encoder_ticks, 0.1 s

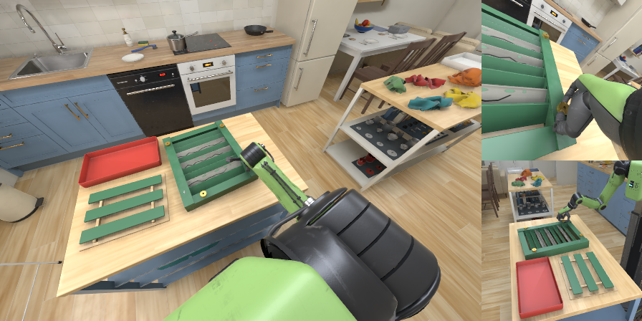R joints 1 26 119 -93 47, 454 -327 52, 0 0 -100, 75 -66 0, 10, tips 18 30 107, 18 65 109, 6 44 71, -10 41 64. Torso joints 752. Base. Head -35 52. Camera 112 -43 650, 51 -35 -79, -57 -82 0
2062,2345,3405,984,2581,10,18,30,107,18,65,109,6,44,71,-10,41,64,752,0,0,2048,1651,2639

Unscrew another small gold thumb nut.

2062,2345,3405,985,2581,0,13,36,105,22,58,107,6,44,70,-10,41,64,752,0,0,2048,1652,2639
